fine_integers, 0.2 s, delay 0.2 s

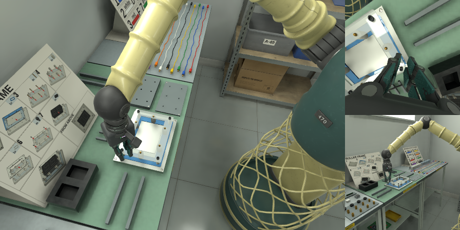R 829 -150 925, -1 0 -100, 97 23 -1, 18. Base. Camera 843 234 1568, -26 -57 -77, -94 34 6
82887,-15016,92520,-19511,-24541,136,1770,0,0,0

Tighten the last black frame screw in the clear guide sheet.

82756,-15116,92552,-17312,-26075,46,1770,28,7,-1
